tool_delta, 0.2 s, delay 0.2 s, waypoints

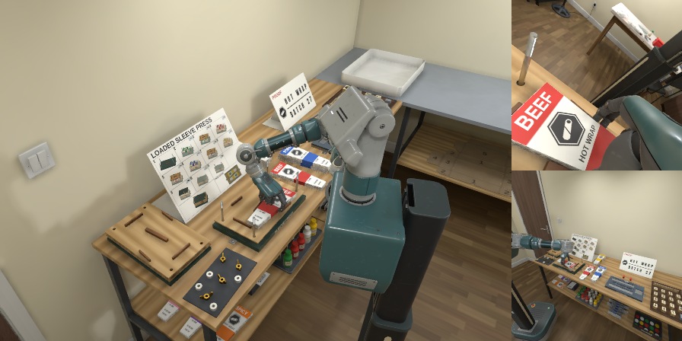R 57 993 1076, 0 100 0, 82 0 -57, 69, tips 15 4 124, 24 88 126, 6 87 125, -11 42 56, -22 42 51. Base. Camera 1062, 0 61 79, 100 0 0

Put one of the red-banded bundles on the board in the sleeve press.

R500500490500499500503t500499500i500503500m500503500r500500500l501500501 B500500500
